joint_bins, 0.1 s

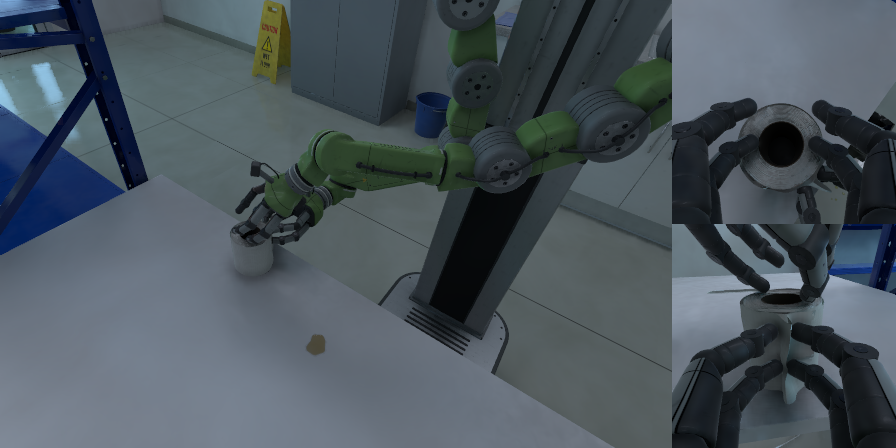R joints 60 -23 4 89 118 -62 -6, 423 -392 812, 99 -13 -7, -13 -99 0, 9, tips 18 -12 147, 18 13 147, -18 9 147, -18 -9 147. L joints -58 35 11 46 156 58 -94, 483 -406 873, 45 -53 -71, -76 -65 0, 46, tips 18 31 146, 18 -31 147, -18 -31 147, -18 31 147. Torso joints 712. Camera 892 69 1439, -63 -39 -67, -58 81 7

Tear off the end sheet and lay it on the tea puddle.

123 125 127 130 131 139 121 0 128 130 127 128 127 127 128 127 128 128 129 128 128 128 128 128 128 128 128 94 128 128 128 128 128 128 128 128 128 128 128 128 128
